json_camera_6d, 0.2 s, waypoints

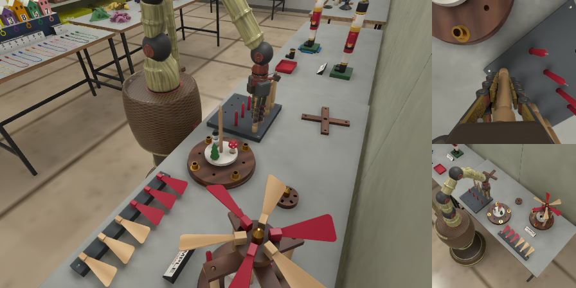R 175 -123 1102, 3 75 66, -42 -59 69, 21. Base. Camera 726, -3 -75 -66
{"arm": {"position": [0.175, -0.123, 1.102], "rotation": [-0.908, 0.298, -0.295, -0.418, -0.593, 0.688], "gripper": 0.021}, "base": [0.000, 0.000, 0.000]}

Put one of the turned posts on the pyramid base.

{"arm": {"position": [0.175, -0.134, 1.092], "rotation": [-0.908, 0.297, -0.297, -0.419, -0.592, 0.688], "gripper": 0.000}, "base": [0.000, 0.000, 0.000]}
